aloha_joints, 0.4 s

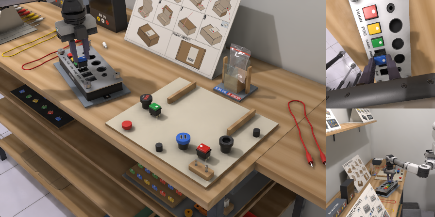R joints -78 92 82 119 84 96 67, 636 132 97, -1 0 -100, 95 -32 -1, 26. Torso joints 632. Base. Camera -36 -823 736, 59 54 -60, 66 -75 -4
[-1.362, 1.608, 1.434, 2.085, 1.465, 1.679, 1.165, 0.23, 0.632, 0.000, 0.000, 0.000]

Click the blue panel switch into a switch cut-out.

[-1.365, 1.587, 1.473, 2.093, 1.502, 1.655, 1.156, 0.00, 0.632, 0.000, 0.000, 0.000]
